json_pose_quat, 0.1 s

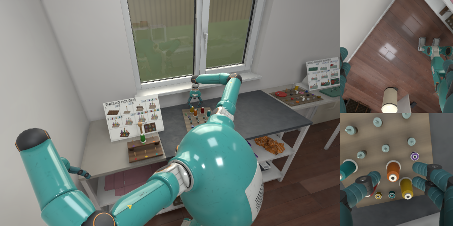R 404 -555 131, 0 1 -100, 87 49 0, 44, tips 0 -31 146, 12 30 147, -12 30 147. L 315 484 359, 0 0 -100, 0 -100 0, 126, tips 0 75 145, 12 -74 147, -12 -74 147. Base. Camera -195 528 892, 52 -65 -56, -80 -60 -6
{"right": {"position": [0.404, -0.555, 0.131], "rotation": [0.003, -0.505, -0.863, -0.004], "gripper": 0.044, "thumb": [0.000, -0.031, 0.146], "index": [0.012, 0.030, 0.147], "middle": [-0.012, 0.030, 0.147]}, "left": {"position": [0.315, 0.484, 0.359], "rotation": [0.001, 1.000, 0.000, 0.001], "gripper": 0.126, "thumb": [0.000, 0.075, 0.145], "index": [0.012, -0.074, 0.147], "middle": [-0.012, -0.074, 0.147]}, "base": [0.000, 0.000, 0.000]}

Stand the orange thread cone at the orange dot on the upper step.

{"right": {"position": [0.411, -0.583, 0.109], "rotation": [-0.001, -0.520, -0.854, 0.000], "gripper": 0.043}}
